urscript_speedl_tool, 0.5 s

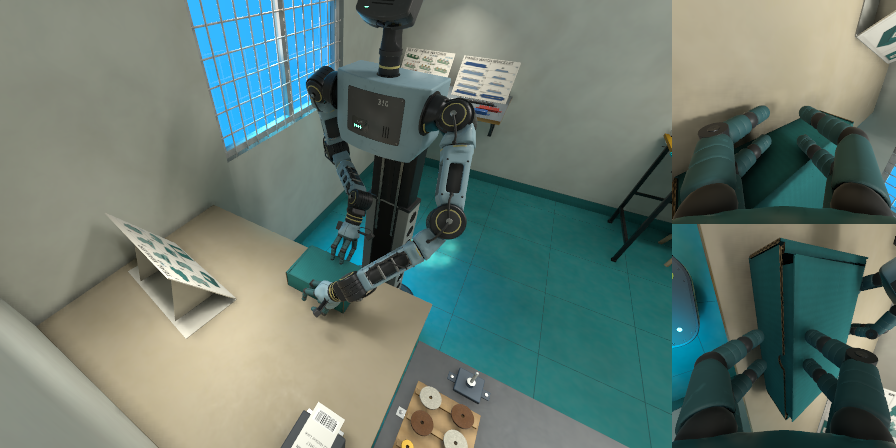R 18 832 750, -30 82 -49, -43 -58 -69, 42, tips 19 -28 131, 19 30 131, -19 30 131, -19 -28 131. L -77 864 592, -55 76 33, -64 -65 42, 30, tips 19 23 131, 19 -23 131, -19 -23 131, -19 23 131. Base. Camera 1711, 0 67 75, 100 0 0

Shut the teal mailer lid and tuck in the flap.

speedl(in_tool([0.002, -0.003, -0.037, 0.00, 0.00, 0.00]), a=5) # right
rq_move(169) # right
set_thumb([0.000, 0.000, 0.000]) # right
set_index([0.000, -0.003, 0.001]) # right
set_middle([0.000, -0.004, 0.001]) # right
set_ring([0.000, 0.000, 0.000]) # right
speedl(in_tool([0.000, 0.000, 0.000, 0.00, 0.00, 0.00]), a=5) # left
rq_move(187) # left
set_thumb([0.000, 0.000, 0.000]) # left
set_index([0.000, 0.000, 0.000]) # left
set_middle([0.000, 0.000, 0.000]) # left
set_ring([0.000, 0.000, 0.000]) # left
set_base([0.000, 0.000, 0.000])
